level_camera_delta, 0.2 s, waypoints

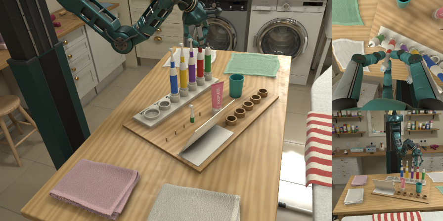R 101 417 1045, 17 98 10, -76 19 -62, 12, tips 0 -14 152, 13 8 152, -12 7 152. Base. Camera 635, -5 58 82, 100 8 0

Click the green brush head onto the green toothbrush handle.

R500500500500500500504t500498500i501500500m497502500 B500500500
